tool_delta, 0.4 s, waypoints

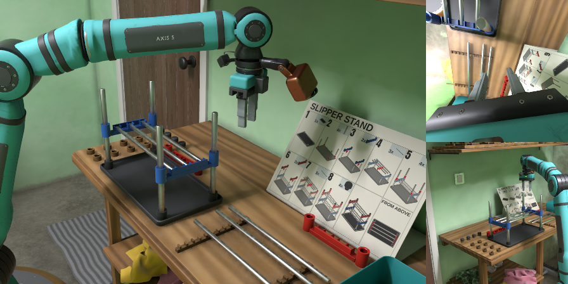R 94 388 994, 1 100 0, 52 -1 85, 41. Base. Camera 671, 1 41 91, 100 -2 0

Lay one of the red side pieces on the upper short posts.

R362493569499500523500
